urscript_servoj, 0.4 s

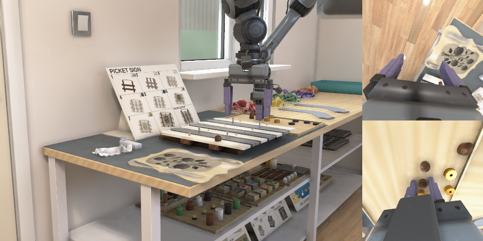R joints 59 78 -113 92 -37 -8 112, 283 -527 20, 0 0 -100, -19 -98 0, 33. L joints 93 68 -125 134 -65 -21 51, 278 306 182, 0 0 -100, 98 -18 0, 94. Torso joints 595. Base. Camera 195 1369 354, 24 -95 -19, -97 -24 0
servoj([1.0368, 1.3616, -1.9766, 1.6076, -0.6417, -0.1360, 1.9599]) # right
rq_move(166) # right
servoj([1.6262, 1.1863, -2.1808, 2.3466, -1.1377, -0.3629, 0.8965]) # left
rq_move(0) # left
set_torso([0.595])
set_base([0.000, 0.000, 0.0000])

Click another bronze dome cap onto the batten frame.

servoj([1.0343, 1.3619, -1.9772, 1.6075, -0.6384, -0.1364, 1.9594]) # right
rq_move(231) # right
